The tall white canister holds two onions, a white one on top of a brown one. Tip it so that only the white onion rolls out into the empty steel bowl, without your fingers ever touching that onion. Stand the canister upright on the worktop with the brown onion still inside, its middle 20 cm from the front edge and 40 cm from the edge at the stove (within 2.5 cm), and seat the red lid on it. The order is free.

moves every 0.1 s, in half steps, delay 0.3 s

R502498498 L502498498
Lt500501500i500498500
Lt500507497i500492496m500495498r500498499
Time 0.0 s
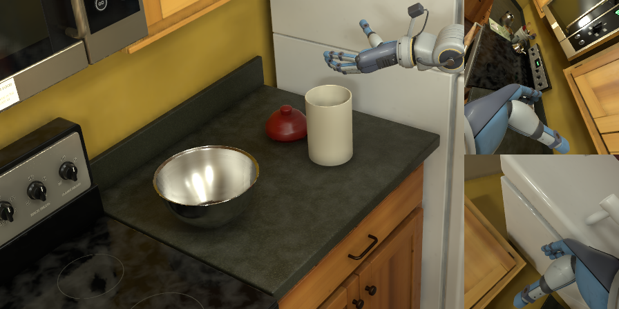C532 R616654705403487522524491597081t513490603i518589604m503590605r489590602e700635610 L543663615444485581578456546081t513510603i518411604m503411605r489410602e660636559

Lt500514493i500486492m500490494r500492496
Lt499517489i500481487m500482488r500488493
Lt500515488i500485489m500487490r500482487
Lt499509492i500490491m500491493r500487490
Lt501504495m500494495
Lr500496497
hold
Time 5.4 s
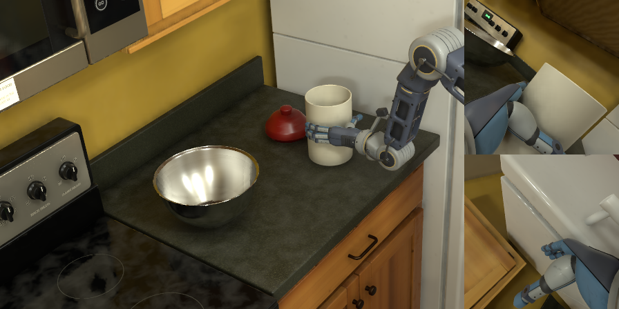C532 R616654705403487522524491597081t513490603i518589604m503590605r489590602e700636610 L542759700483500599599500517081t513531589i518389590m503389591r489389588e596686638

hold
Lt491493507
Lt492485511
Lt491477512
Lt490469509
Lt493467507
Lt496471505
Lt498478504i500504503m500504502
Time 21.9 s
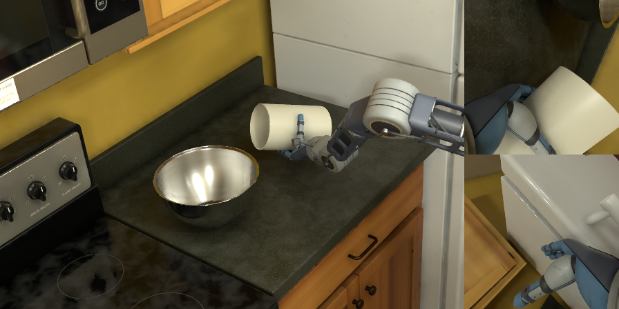C532 R616654705403487522524491597081t513490603i518589604m503590605r489590602e700635610 L512761694464470588532407481081t499523595i519402600m502403602r488403598e563695596

L463416459502472500500e536428503
L451434445500470500500e534440504
L440452436500472498500e525458497
L436470429499474496500e513476490
L433484425495480493500e505488480
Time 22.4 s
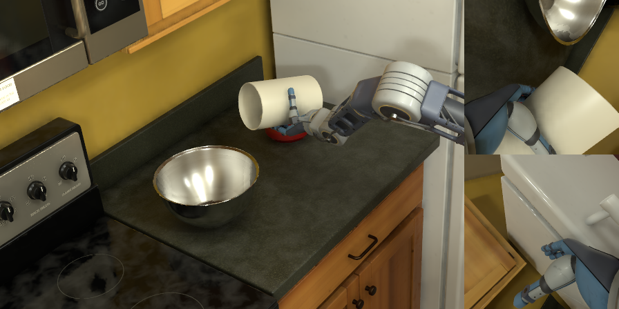C532 R616654705403487522524491597081t513490603i518589604m503590605r489590602e700635610 L507741689451466580529407478081t499523595i519402600m503403602r488403598e568680590

L431490425495486493500e498498471
L429496424495492493500e487510462
L431500425495496493500
L436500429497498494500
L443502438499498494500
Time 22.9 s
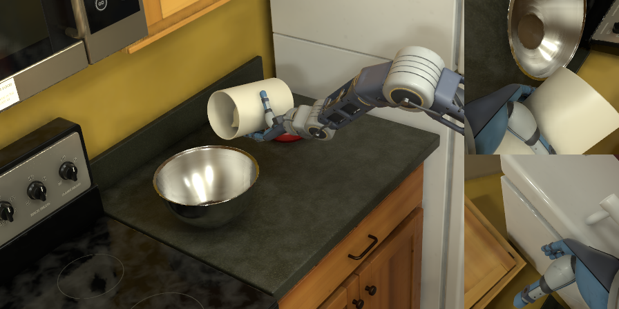C532 R616654705403487522524491597081t513490603i518589604m503590605r489590602e700636609 L488732668432471567530405489081t499523595i519402600m503403602r488403598e572674586

L454502448499498496500
L463500459499500496500
L476498471
L484498480
L495496491500500500500
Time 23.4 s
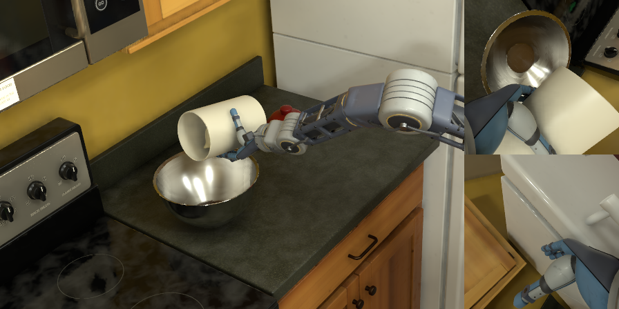C532 R616654705403487522524491597081t513490603i518589604m503590605r489590602e700636609 L471734651429477567525403494081t499523595i519402600m503403602r488403598e567680574

hold
hold
hold
hold
hold
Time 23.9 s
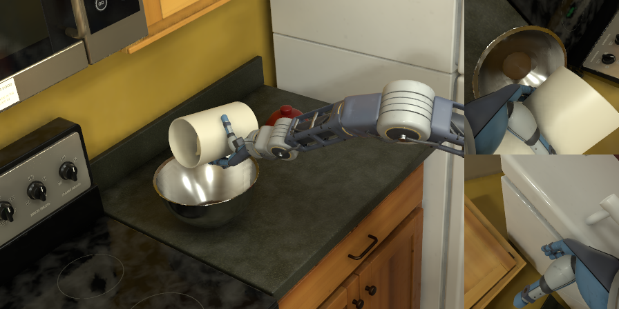C532 R616654705403487522524491597081t513490603i518589604m503590605r489590602e700636610 L467734646429479567524403495081t499523595i519402600m503403602r488403598e565682571

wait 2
L497502496503496492500
L490508487504492484500
L483516478505490476500
L477522473508488471500
L482530480516492470500
L492534487524498471500
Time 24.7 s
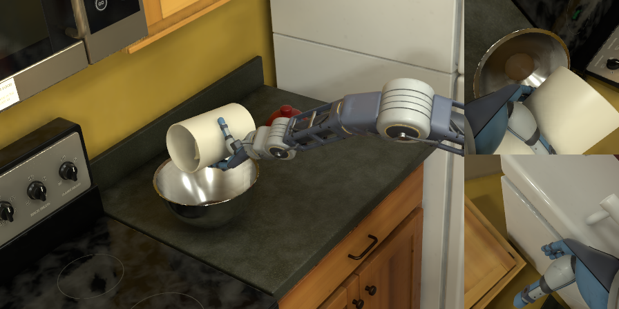C532 R616654705403487522524491597081t513490603i518589604m503590605r489590602e700636609 L465736645425484564517402494081t499523595i519402600m503403602r488403598e565682572

L494540487528500473500
L493538489527500475500
L493538491525500477500
L493532491523500481500
L497524492518500486500
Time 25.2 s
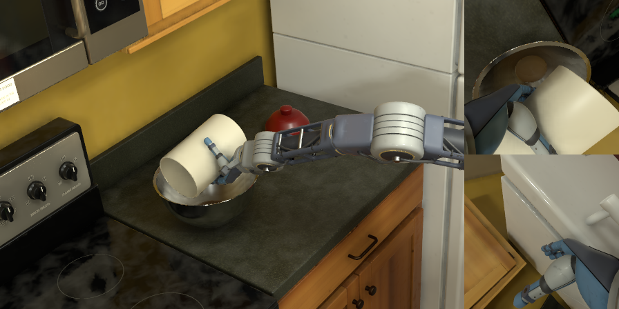C532 R616654705403487522524491597081t513490603i518589604m503590605r489590602e700636609 L461747640419494559491403477081t500523595i519402600m503403602r489404598e561691568

L499516494511500489500
L500508498507500495500
hold
hold
hold
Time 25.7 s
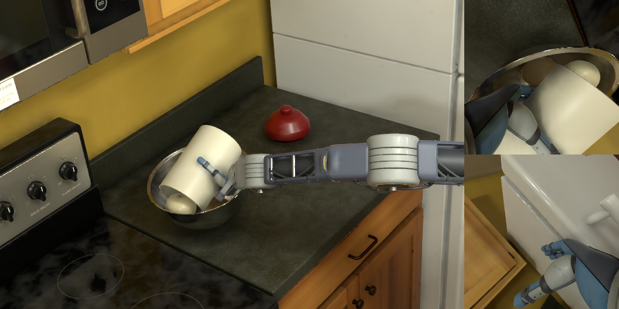C532 R616654705403487522524491597081t513490603i518589604m503590605r489590602e700636609 L459754638419496558478410463081t503524596i519402600m503404602r488405599e558704563

L502496498
hold
L502496498500500500500
hold
L504492501498500504500
L511472507488500515500
L518448514476500527500
L525432523471500537500
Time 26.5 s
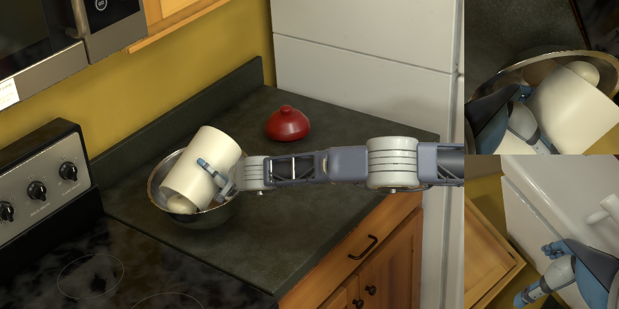C532 R616654705403487522524491597081t513490603i518589604m503590605r489590602e700636610 L459755638419496558477410462081t503524596i519402600m503404602r488405599e558705562

L528430530468498542500
L533434539470498545500
L537438543472500543500e539424574
L537458541479500538500
L532472536486500530500
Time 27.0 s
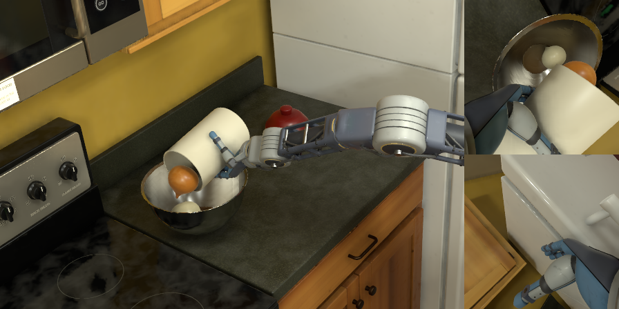C532 R616654705403487522524491597081t513490603i518589604m503590605r489590602e700636609 L465741644421486560505401484081t503524596i519402600m503404602r488405599e563688569

L523488523492500519500
L514494514497502512500
L507498505
R502498498 L504498502500500502500
hold
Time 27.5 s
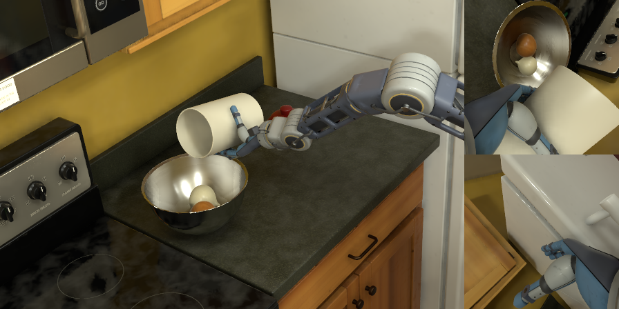C532 R616654705403487522524491597081t513490603i518589604m503590605r489590602e700636609 L472732653426475563531405499081t501524595i519403601m503404602r488405599e570676583

hold
L502496498
hold
hold
L500496498
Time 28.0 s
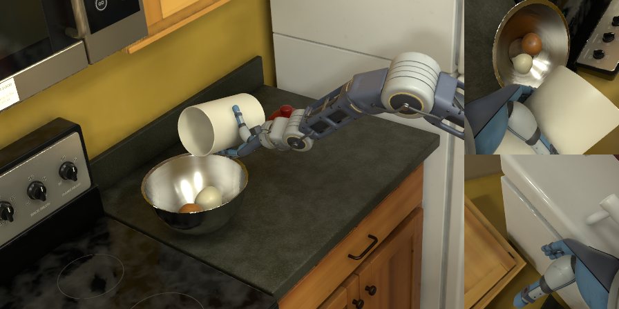C532 R616654705403487523524491597081t513490603i518589604m503590605r489590602e700636609 L473733654427474563534406500081t501524595i519403601m503404602r488405599e570676584

hold
hold
hold
hold
hold
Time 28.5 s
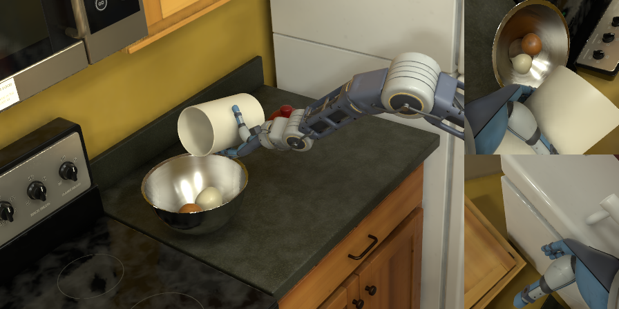C532 R616654705403487522524491597081t513490603i518589604m503590605r489590602e700636610 L473732654427474563534406500081t501524595i519403601m503404602r488405599e570676584

L515494508500502500500
L528492518500504500500
L541490527500512500500
L547490530500522500500
L545494528498530502500
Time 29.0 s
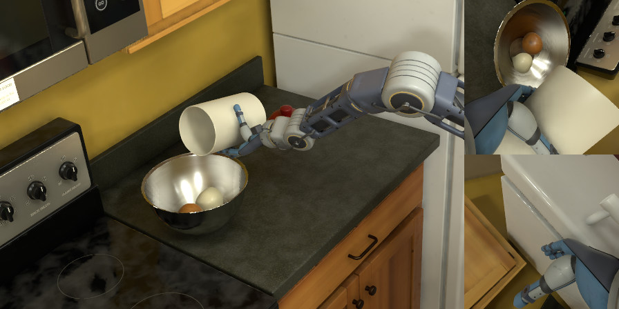C532 R616654705403487522524491597081t513490603i518589604m503590605r489590602e700636610 L474732654428474564533406500081t501524595i519403601m503404602r488405599e571675584

L539498525496534501500
L532502520496536503500
L524502515497538506500
L519508512497538508500
L517510510497536510500
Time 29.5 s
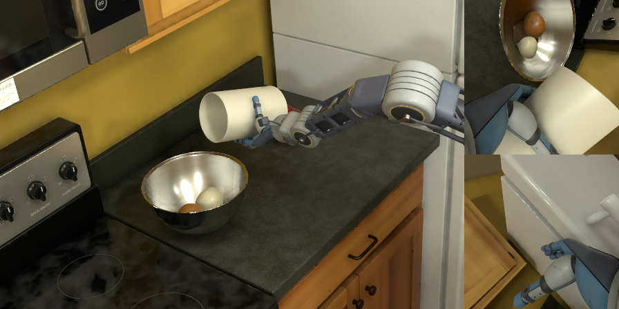C532 R616654705403487522524491597081t513490603i518589604m503590605r489590602e700636610 L486731663445476580533406494081t501524595i519403601m503404603r488405599e569676576

L515514508497536512500
L511520505496536514500
L509530505498532518500e478648465
L509540505497528522500
L507556505497520526500
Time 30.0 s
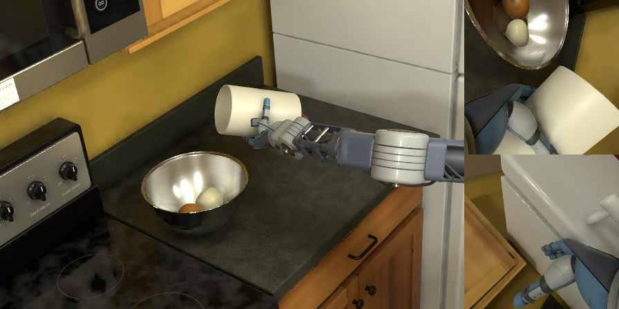C532 R616654705403487522524491597081t513490603i518589604m503590605r489590602e700636610 L491735668477476594537408486081t501524595i519403601m503404603r488405599e560698558

L507568505498512532500
L511572505497506536500
L516566504497502536500
L524544503495500536500
L534520504495500536500
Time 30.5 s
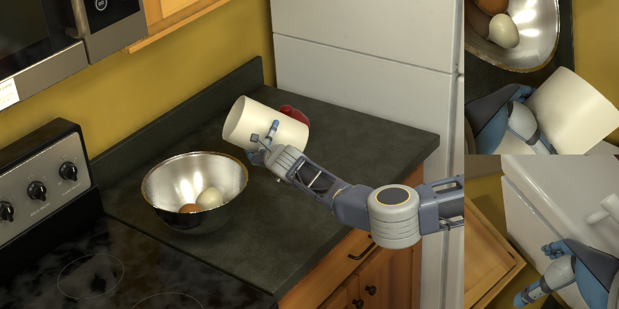C532 R616654705403487522524491597081t513490603i518589604m503590605r489590602e700635610 L493748669500477597553417481081t501524595i519404601m503404603r488405599e557730553

L539500507495500536500
Re500500500 L541494507494500533500e493392525
L540490505493500535500e496400534
L538492503495500536500e500432528
L538496503497500536500
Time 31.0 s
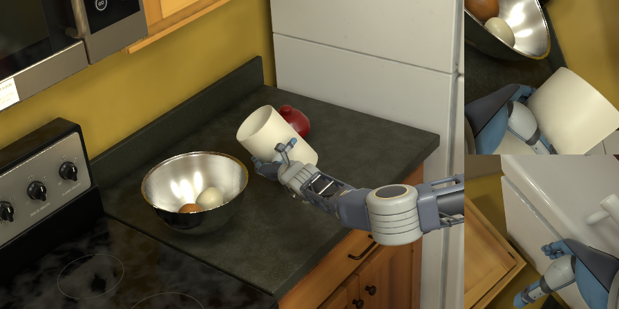C532 R616654705403487523524491597081t513490603i518589604m503590605r489590602e700635610 L501759671508484598579441484081t500523595i519404601m502404603r488405599e557729553

L538498501499500536500
L538502499499500536500
L538506499500500534500
L534508498502500533500
L531508498505500527500
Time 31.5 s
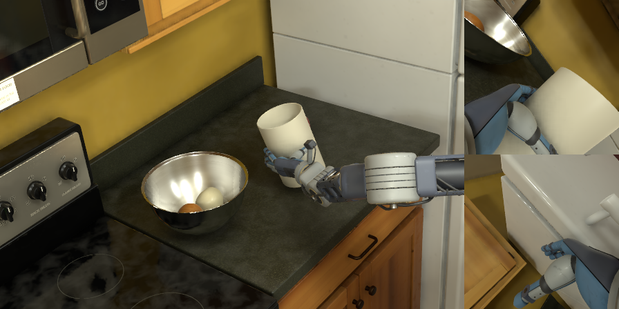C532 R616654705403487522524491597081t513490603i518589604m503590605r489590602e700636609 L511758671512491599594470486081t500524595i519404601m502404603r488405599e557712560

L523508497505500521500
L515506496504500515500
L508502497
hold
hold
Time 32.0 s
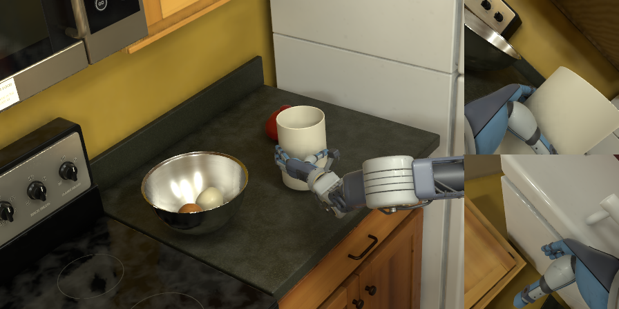C532 R616654705403487522524491597081t513490603i518589604m503590605r489590602e700636609 L518761671514492599599496486081t500524595i519404601m503404603r488405599e556715561

Lt498493503i500504501m500508501r501509502
Lt499498501i500501500m500503500r500503501
Lt500501499i500499499m500499499r500499499
Lt500504497i500497498m500497498r500497498
L502498498t500506495i500495497m500496497r500496497
Lt504509492i499488490m500486488r501486489
L501496492t506510489i499487489
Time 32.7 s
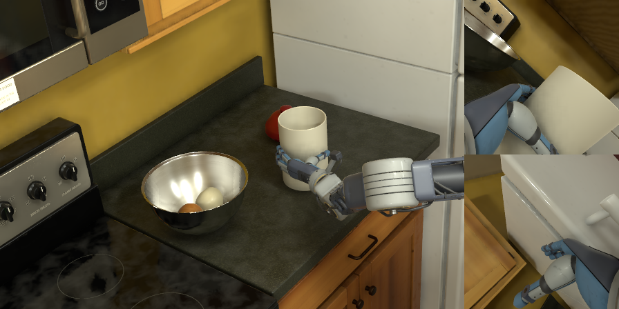C532 R616654705403487522524491597081t513490603i518589604m503590605r489590602e700636609 L519761671514492599599497486081t501524595i519403601m503403602r488404599e556716561

L498494482t508507492i499491492m501491493r501491493
L498492467t506503497
L495490457498500502500t505501499
L494486449492500503500m500501500
L494480451481502506500t502500500i500501500
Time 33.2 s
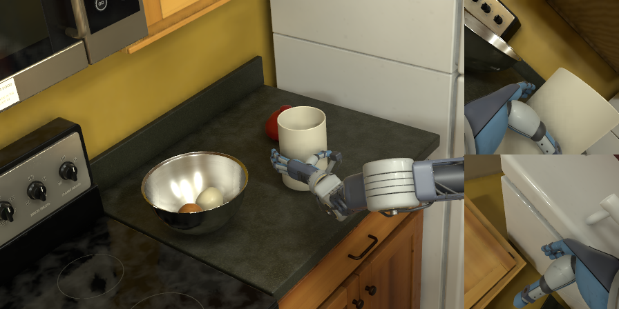C532 R616654705403487522524491597081t513490603i518589604m503590605r489590602e700636609 L519761669514492599599497486081t507531589i518390590m503389590r489390588e557715559

L492472455466504510500
L487466460454504512500
L484464464450504514500
L480464465450504514500
L476464465448504514500
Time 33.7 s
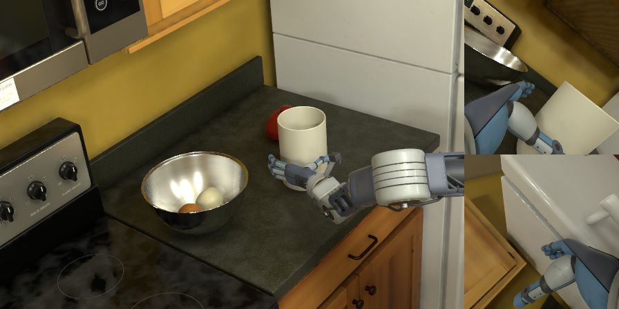C532 R616654705403487522524491597081t513490603i518589604m503590605r489590602e700636609 L517758658514502599599499486081t512531588i518390589m503390591r489389588e560703551

L474464466448504514500
L472468468450502514500
L470472470450502516500
L467476476448504516500
L461482477448504514500
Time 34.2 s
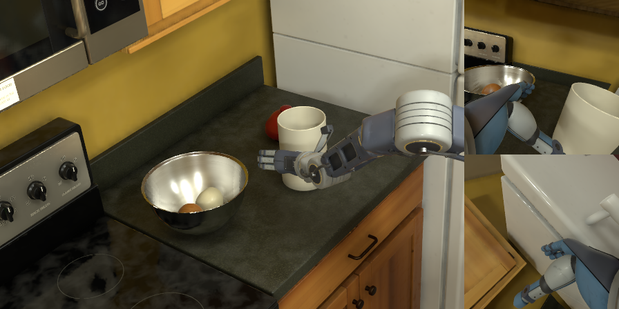C532 R616654705403487522524491597081t513490603i518589604m503590605r489590602e700636610 L511750647515553584598503481081t513531588i518390589m503390591r489389588e571677554

L458488479448502514500
L462496485450502514500
L467502494454504512500
L470508496462502511500
L478508499471502508500
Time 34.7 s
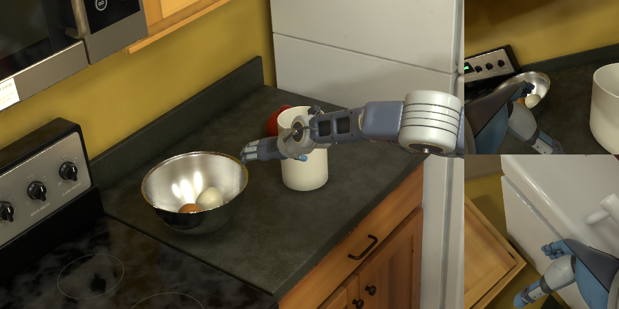C532 R616654705403487522524491597081t513490603i518589604m503590605r489590602e700636610 L500746639507586550597505476081t513531588i518390589m503390591r489389588e572677552

L484506500479502505500
L492504499490500503500
hold
hold
hold
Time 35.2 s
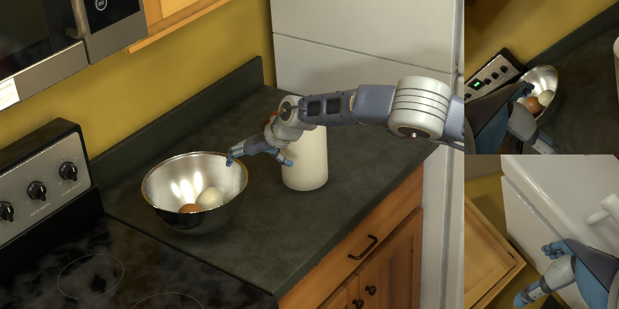C532 R616654705403487522524491597081t513490603i518589604m503590605r489590602e700636609 L493748637501598520596505472081t513531588i518390589m503390591r489389588e570676563

hold
L498504498t500494507i500511510m500512510r500511509e492510497
L495514495t500488510r500512509e490514497
L492526497i500511509m500512509r500512509e488518502
L492536499t500492505i500516508m500513507r500512508e487522506
L494540499t500496502i500509505m500513505r500511506e487522508
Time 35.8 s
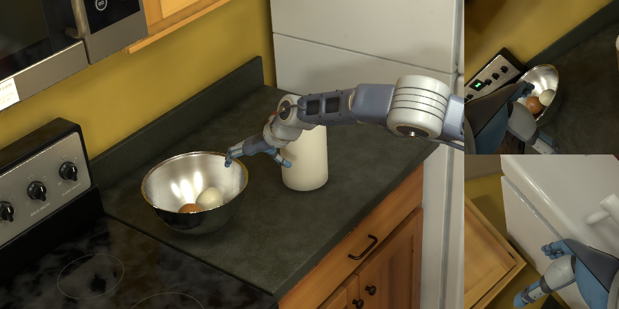C532 R616654705403487522524491597081t513490603i518589604m503590605r489590602e700636610 L492749637500598518596505472081t513530590i518392591m503391592r489391589e569677564

L498538498t500497502i500507504m500505503r500506503e491516509
L504528501t500495502i500504502m500504501r500506501e495508507
L510522499t500494504i500505502m500502501e498504504
L516512498t500492503
L521504497t500495502i500503501m500503500r500507500
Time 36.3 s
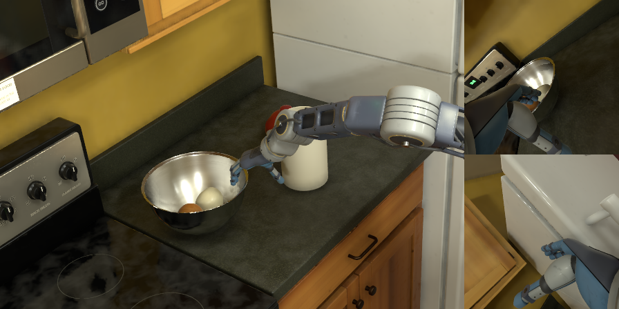C532 R616654705403487522524491597081t513490603i518589604m503590605r489590602e700636610 L490758637500598519596505472081t513518599i518409603m503411605r489409602e566682565

L525500497t500489502i500510503m500506501
L526498499t500476502i500518503m500510500
L528498500t500499501i501500500m500499500r500496500
L531498498i500494498
L529498498t500512499i500489498
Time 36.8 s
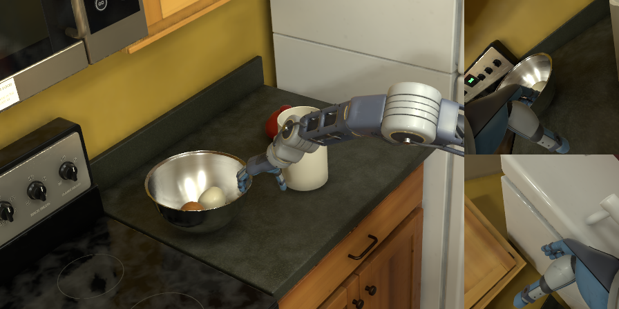C532 R616654705403487522524491597081t513490603i518589604m503590605r489590602e700635610 L493762637500598519596505473081t513510603i517412605m503414605r489416602e567680565

L522498499i500495499r500498500
L514498500m500499500
L508496499i500502501
L498486500i500503501
L488474500i500504502
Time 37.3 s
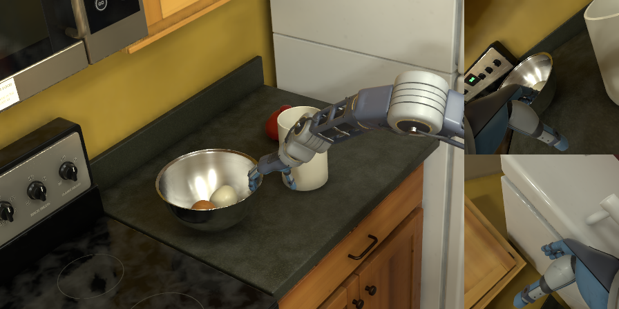C532 R616654705403487522524491597081t513490603i518589604m503590605r489590602e700635610 L500762637500598519596505473081t513507604i517410604m503414605r489414602e570675566

L482460498498504504500i501504502
L478452495493508505500i500502501
L461448489491510505500
L443450485491512505500
L430462481491512507500e472550484
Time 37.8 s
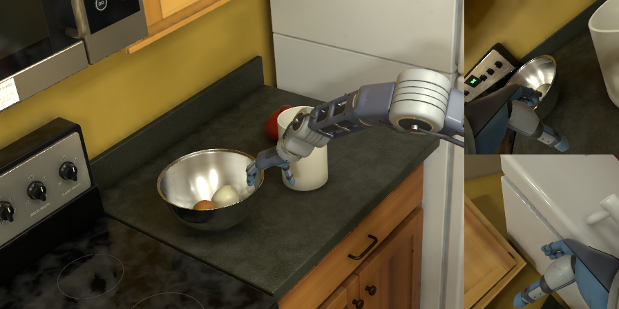C532 R616654705403487522524491597081t513490603i518589604m503590605r489590602e700635610 L499759637500598518596505472081t513508604i517412605m503414605r489413602e571674565

L424474480491512507500
L420484478493510505500
L422490480493510505500
L432498481493508505500
L444502483493508505500
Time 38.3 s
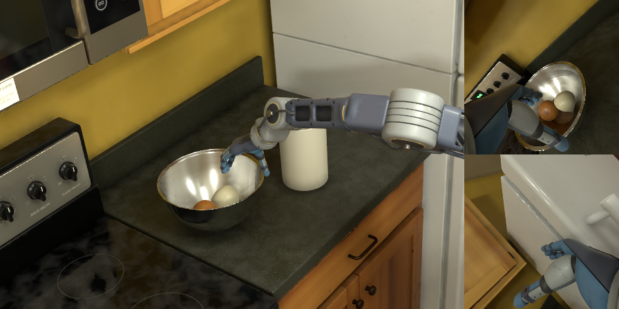C532 R616654705403487522524491597081t513490603i518589604m503590605r489590602e700636610 L482747632496599510592507461081t513508604i517414605m503414605r489413602e566683562

L457502488495506505500
L469502490498504504500
L484500496
hold
hold
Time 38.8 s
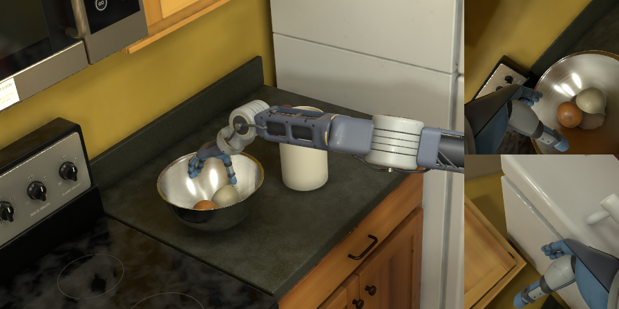C532 R616654705403487522524491597081t513490603i518589604m503590605r489590602e700636610 L465747628493600505588508454081t513508604i517414605m503414605r489413602e559697569

hold
L499508506498500502500t500505498i500495498m500495499r500495499
L495524511498502502500
L490542517
L488554517498502502500
